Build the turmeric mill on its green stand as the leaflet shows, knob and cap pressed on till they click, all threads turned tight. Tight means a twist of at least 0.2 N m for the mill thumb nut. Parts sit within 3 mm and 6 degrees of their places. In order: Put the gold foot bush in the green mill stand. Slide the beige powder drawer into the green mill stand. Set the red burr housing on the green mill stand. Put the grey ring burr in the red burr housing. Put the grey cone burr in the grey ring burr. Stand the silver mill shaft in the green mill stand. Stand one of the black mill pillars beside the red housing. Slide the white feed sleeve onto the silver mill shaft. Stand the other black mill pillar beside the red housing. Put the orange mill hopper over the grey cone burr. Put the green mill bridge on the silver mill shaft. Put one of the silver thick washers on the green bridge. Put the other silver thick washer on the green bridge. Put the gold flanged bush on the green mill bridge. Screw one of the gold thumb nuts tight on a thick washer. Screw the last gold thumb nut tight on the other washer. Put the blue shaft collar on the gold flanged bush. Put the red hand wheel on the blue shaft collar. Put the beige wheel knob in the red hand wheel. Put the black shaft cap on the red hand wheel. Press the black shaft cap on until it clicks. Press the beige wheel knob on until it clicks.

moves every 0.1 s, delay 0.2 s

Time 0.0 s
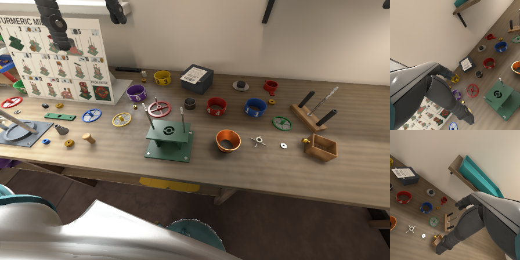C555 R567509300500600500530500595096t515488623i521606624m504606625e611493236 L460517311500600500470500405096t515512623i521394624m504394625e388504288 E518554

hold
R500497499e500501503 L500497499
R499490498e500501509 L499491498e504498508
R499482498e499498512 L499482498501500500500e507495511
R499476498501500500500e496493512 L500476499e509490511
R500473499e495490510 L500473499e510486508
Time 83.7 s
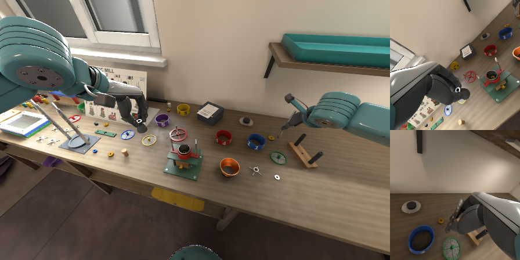C546 R587589345479593531582499557000t515536624i516554626m507544566e628545260 L457563322500600500469500405008t515465624i524441625m507442625e383539278 E500545

R445485505500485500500e483494527
R445485503500485500500e482495526
R446485500500485500500e480495525
R446485497500485500500e478495525
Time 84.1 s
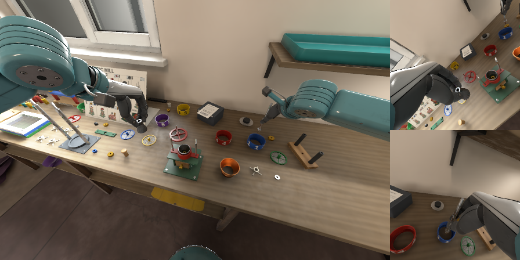C546 R562582347472593525566500575000t515536624i516554626m507544566e619543274 L457563322500600500469499405008t515465624i524441625m507442625e383539278 E500545

R446485494500485501500e478494523
R446485492500485501500e477494522
R446485490500485500500e475493522
R447485487500485500500e473493521
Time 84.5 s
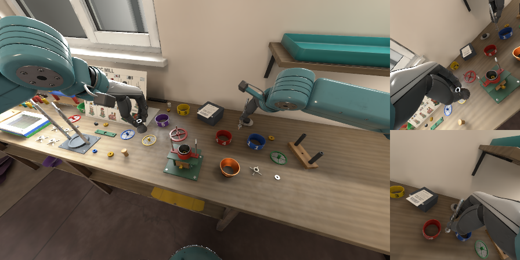C546 R539576345467593518548500588000t515536624i516554626m507544566e609541284 L457563322500600500469499405008t515465624i524441625m507442625e383539278 E500545

R447486485500485500500e474493519
R448486483500485501500e471493518
R448487482500485501500e470492517
R450488483500486500500e468493516
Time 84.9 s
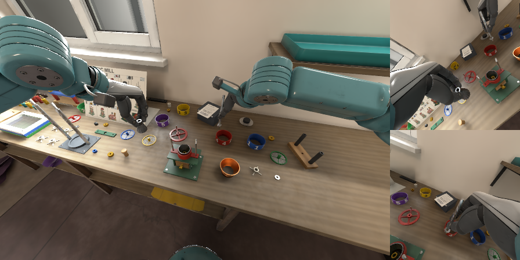C546 R517570338464593511528500596000t515536624i516554626m507544566e598538293 L457563322500600500469500405008t515465624i524441625m507442625e383539278 E500545

R453490485500486500500e468494514
R458493486500488500500e472495511
R465496488500490501500e477496508
R474502491500493501500
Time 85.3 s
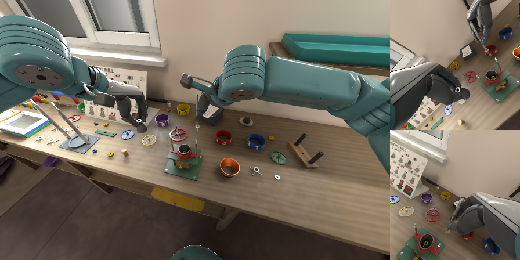C546 R499566332463593504511500599000t515536624i516554626m507544566e588535297 L457563322500600500469500405008t515465624i524441625m507442625e383538278 E500545

R484510495500495500500t502506499
R492520498500497500500
R497530499
R499535499
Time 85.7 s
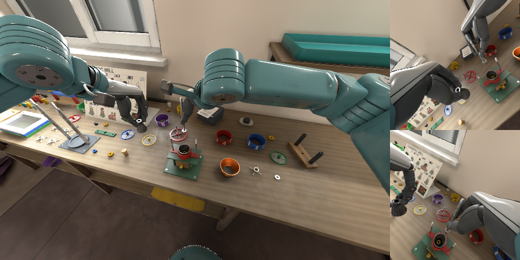C546 R489569329463593501501500600000t516536625i516554626m507544566e579536300 L457563322500600500469500405008t515465624i524441625m507442625e383539278 E500545

R500535500
R500530500
R501523500e502511498
R501514500e502505499
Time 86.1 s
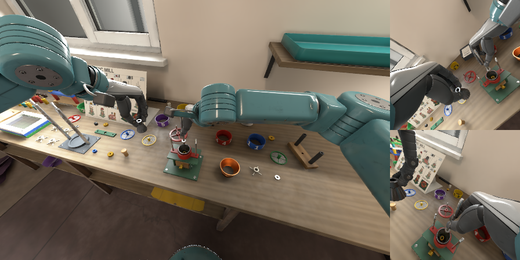C546 R489582329463593501501500600000t516536625i516554626m507544566e580543300 L457563322500600500469500405008t515465624i524441625m507442625e383539278 E500545

R500506500
R500502500
hold
hold
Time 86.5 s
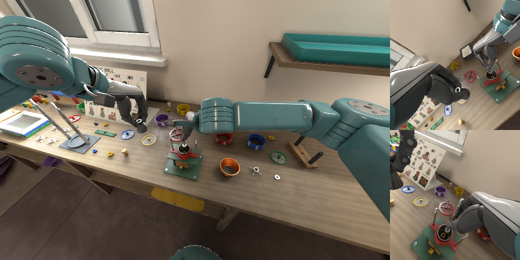C546 R489587329463593501501500600000t516536625i516554626m507544566e580547300 L457563322500600500469500405008t515465624i524441625m507442625e383539278 E500545

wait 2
R500501500
R499503500
R499505500t500507498
R499506499501500501500
R499505499
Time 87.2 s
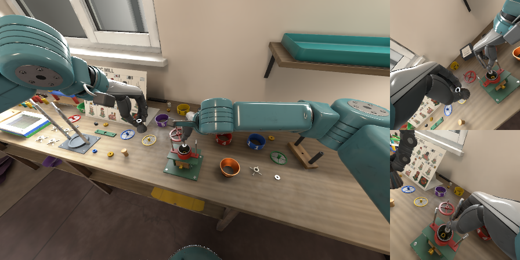C546 R489588329463593501501500600000t516536625i516554626m507544566e580547300 L457563322500600500469500405008t515465624i524441625m507442625e383539278 E500545

R499505500
R499505500
R500506500
R500506500501499500500
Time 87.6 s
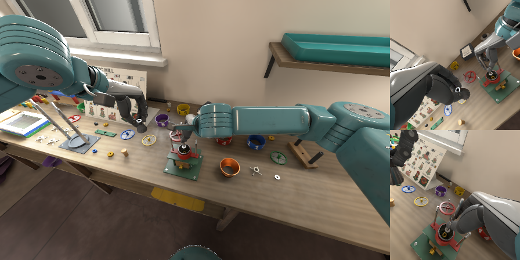C546 R488590329462592502501499600000t516536625i516554626m507544566e580549300 L457563322500600500469500405008t515465624i524441625m507442625e383539278 E500545

R500505500
R500505499
R500505499500500501500
R500506500
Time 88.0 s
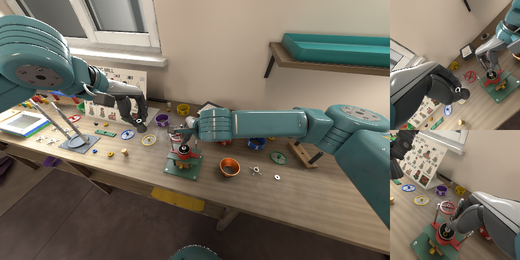C546 R488593329462592502500498600000t516536625i516554626m507544566e580551299 L457563322500600500469500405008t515465624i524441625m507442625e383539278 E500545

R500505500
R500505500
R500505500
R500504500
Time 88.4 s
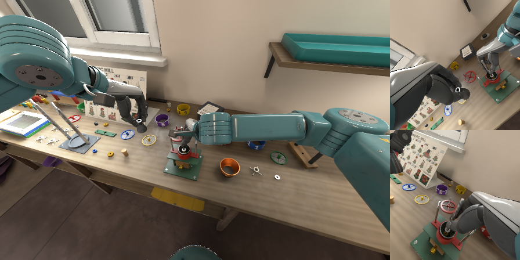C546 R488595328461592502500498600000t516536625i516554626m507544566e581552299 L457563322500600500469500405008t515465624i524441625m507442625e383539278 E500545

hold
hold
R500500500
hold
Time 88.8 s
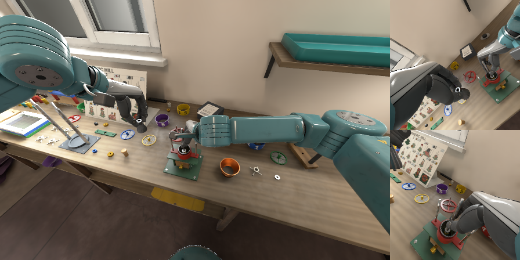C546 R488596328461592502500498600000t516536625i516554626m507544566e581553299 L457563322500600500469500405008t515465624i524441625m507442625e383539278 E500545

hold
R500502500
R500505500
R500506500
R500506500t499505498i501495498
Rt500502500i500498500
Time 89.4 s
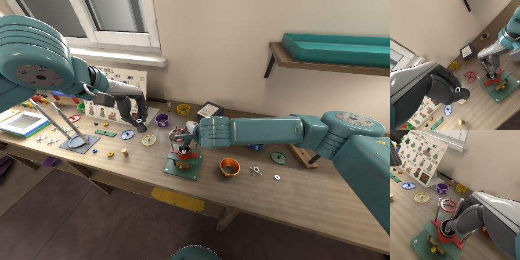C546 R488598328461592502500498600000t516536625i516554626m507544566e580554299 L457563322500600500469500405008t515465624i524441625m507442625e383539278 E500545

Rt500499500i500501500
R500500500t501498500i500501500
Rt501498500i500501499
Rt500498500i499507501
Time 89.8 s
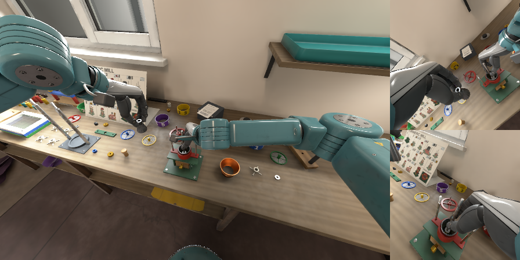C546 R488599328461592502500498600000t515534625i516554626m507544566e580555298 L457563322500600500469500405008t515465624i524441625m507442625e383539278 E500545

Rt500496499i498513500m500500501
Rt500492499i498518499m500500504
Rt500495500i499512499m500500506
Rt500498500i500503499m500500502
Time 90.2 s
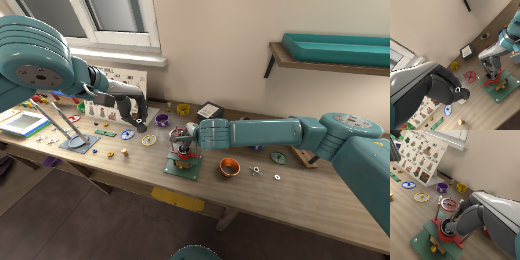C546 R488599328461592502500498600009t516530624i515563627m507544567e580555299 L457563322500600500469500405008t515465624i524441625m507442625e383539278 E500545

Rm500500502
Rm500500502
Rm500499503
Rm500500502
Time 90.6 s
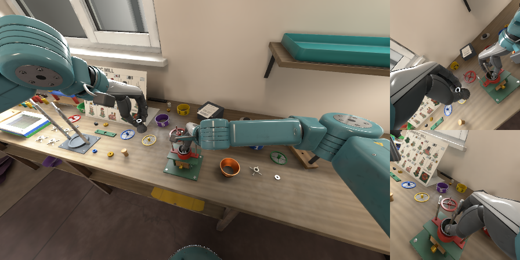C546 R488599328461592502500498600013t516527624i515567626m507543570e580555298 L457563322500600500469500405008t515465624i524441625m507442625e383539278 E500545

Rm500500502
hold
hold
R500490500e500491501
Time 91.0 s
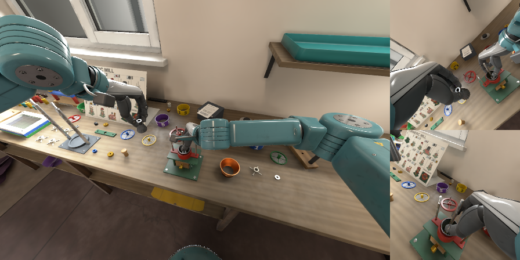C546 R488599328461592502500498600012t516528624i515566626m507543574e580555298 L457563322500600500469500405008t515465624i524441625m507442625e383539278 E500545

R500480500e500484503
R500468500
R500463500
R500460500
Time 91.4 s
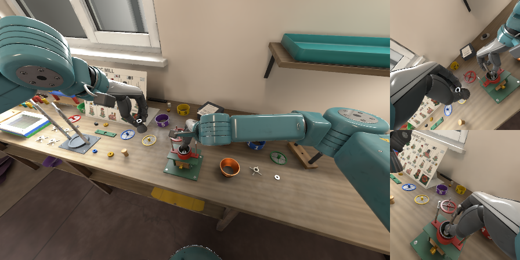C546 R488594329461592502500498600012t516528624i515566626m507543574e581552299 L457563322500600500469500405008t515465624i524441625m507442625e383538278 E500545

R501464499
R502471500
R506479501500500499500e504485499
R515488502500499498500e512489496
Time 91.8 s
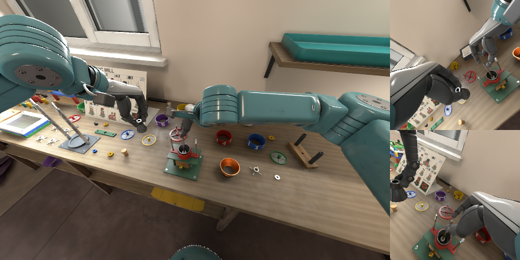C546 R488578328461592502500498600012t516528624i515566626m507543574e580544300 L457562322500600500469500405008t515465624i524441625m507442625e383539278 E500545

R524495503e523494492 L502499500
R534501505500498497500 L510498501
R542503506500497496500 L519496504500499500500
R549505506500497495500 L530495506
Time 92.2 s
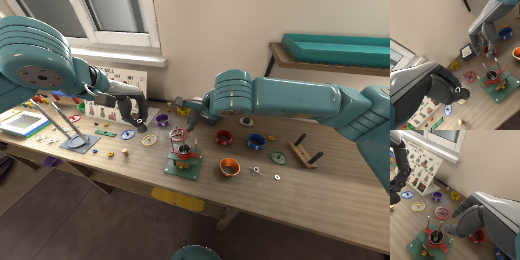C546 R496574330463593502499498600012t516528624i515566626m507543574e585540299 L458563322500600500469500405008t515465624i524441625m507442625e384539278 E500545

R553506507500497495500 L539494508501498499500
R554508507500497495500 L544494508501498499500
R554508507500497495500e538499470 L544494508500498500500e540489525
R553508507500497495500e535498469 L539498508500498500500
